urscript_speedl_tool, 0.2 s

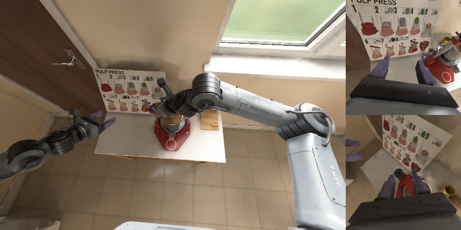R -64 495 273, -49 76 42, 64 0 76, 46. L -330 564 239, 32 61 72, 91 0 -40, 70. Base. Head 4 66. Camera 802, 0 91 41, 100 0 0

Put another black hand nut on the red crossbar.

speedl(in_tool([-0.088, 0.066, -0.047, -0.19, -0.60, 0.29]), a=5) # right
rq_move(129) # right
speedl(in_tool([0.000, 0.000, 0.000, 0.00, 0.00, 0.00]), a=5) # left
rq_move(65) # left
set_base([0.000, 0.000, 0.00])
set_head([0.00, 0.00])
